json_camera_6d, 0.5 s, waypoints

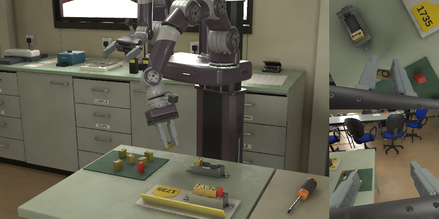R -188 -214 1747, -45 51 -73, -89 -22 40, 94. L 17 110 1439, 27 96 -8, -89 22 -40, 27. Base. Camera 578, -1 -96 -26
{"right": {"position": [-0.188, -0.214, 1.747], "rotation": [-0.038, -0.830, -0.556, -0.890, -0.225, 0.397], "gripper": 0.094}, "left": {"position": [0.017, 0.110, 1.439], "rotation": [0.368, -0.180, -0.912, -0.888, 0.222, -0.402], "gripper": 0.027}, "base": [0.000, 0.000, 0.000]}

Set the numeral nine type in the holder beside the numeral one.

{"right": {"position": [-0.188, -0.214, 1.747], "rotation": [-0.039, -0.830, -0.556, -0.890, -0.225, 0.397], "gripper": 0.094}, "left": {"position": [0.101, 0.116, 1.422], "rotation": [0.611, -0.506, -0.609, -0.544, 0.290, -0.787], "gripper": 0.001}, "base": [0.000, 0.000, 0.000]}
